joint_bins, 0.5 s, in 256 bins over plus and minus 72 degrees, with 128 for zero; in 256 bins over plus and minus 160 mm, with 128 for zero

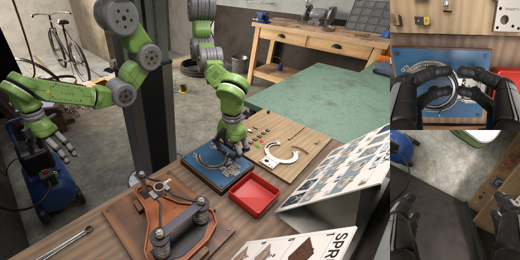R joints 92 -31 65 82 111 159 -11, 70 -525 844, 0 0 -100, 87 50 0, 126, tips 18 -74 147, 18 74 147, -18 74 147, -18 -74 147. L joints -35 15 64 21 128 128 -13, 514 -74 859, 1 11 -99, 100 -1 1, 7, tips 18 11 130, 18 -12 131, -18 -12 130, -18 11 130. Torso joints 670. Base. Camera 838 -564 1365, -59 57 -58, 69 72 1

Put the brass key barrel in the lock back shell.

128 129 128 128 128 128 128 255 128 128 128 128 128 128 128 128 128 128 128 128 142 61 172 160 130 135 113 13 128 128 128 128 128 128 128 128 128 128 128 128 128 128 128 128
